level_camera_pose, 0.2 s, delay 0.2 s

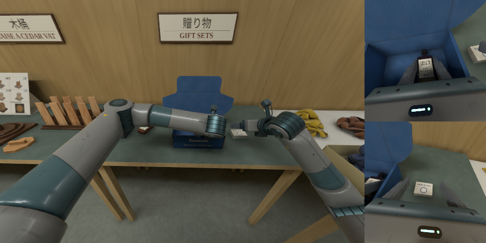R 319 368 521, -1 57 82, 100 0 1, 103. L 120 424 531, 2 69 73, 100 0 -3, 53. Base. Head 6 33. Camera 1292, 0 55 84, 100 0 0
R580592380499557582600500501103 L530606383502569573600500497053 B500500500 E500500

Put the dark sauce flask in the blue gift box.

R580592380499557582600499501103 L530606383502569572600500497069 E499500
